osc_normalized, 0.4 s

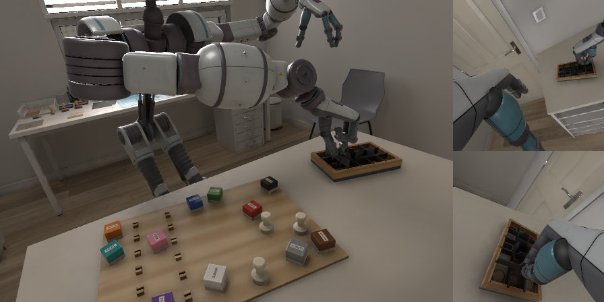R 818 113 69, 9 2 -100, 69 72 8, 0, tips 21 48 153, 25 67 155, 8 55 82. L 564 423 324, 0 0 -100, -100 0 0, 119, tips 22 14 152, 30 -130 154, 6 -130 154. Camera 1090 -558 425, -67 59 -44, 70 71 -10

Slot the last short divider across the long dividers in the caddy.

[-0.001, 0.001, -0.030, 0.031, 0.053, 0.000, 1.00, 0.000, 0.000, 0.000, 0.000, 0.000, 0.000, 0.000, 0.000, 0.000, 0.000, 0.000, 0.000, 0.000, 0.000, 0.000, -1.00, 0.000, 0.000, 0.000, 0.000, 0.000, 0.000, 0.000, 0.000, 0.000]
